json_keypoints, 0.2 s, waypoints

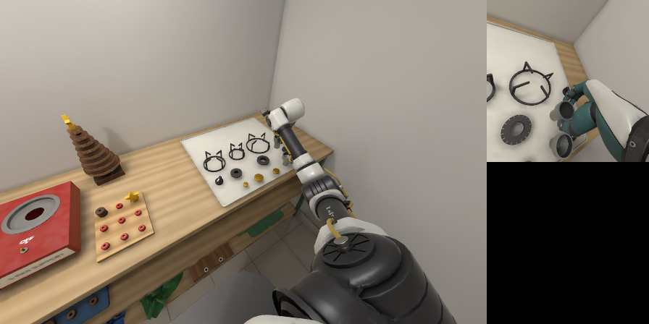R 524 -597 132, 0 0 -100, 71 -70 0, 37, tips 15 20 124, 24 73 126, 6 72 125, -9 41 57, -21 41 52. Base. Head -36 41. Camera 91 -55 611, 57 -43 -70, -58 -81 3
{"arm": {"points": [524.2, -597.2, 252.0, 503.8, -577.2, 132.0, 544.5, -617.5, 132.0], "thumb": [15.2, 20.3, 124.4], "index": [23.7, 72.9, 125.6], "middle": [6.0, 72.2, 125.2], "ring": [-9.5, 40.7, 57.2], "little": [-21.4, 40.6, 52.4]}, "base": [0.0, 0.0, 0.000], "head": [-0.620, 0.723]}

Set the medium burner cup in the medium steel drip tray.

{"arm": {"points": [547.7, -572.2, 284.9, 531.4, -558.5, 164.9, 564.0, -585.9, 164.9], "thumb": [15.9, 34.1, 121.8], "index": [22.8, 65.1, 124.3], "middle": [6.0, 64.6, 123.2], "ring": [-10.0, 41.3, 56.6], "little": [-21.2, 41.1, 51.5]}}
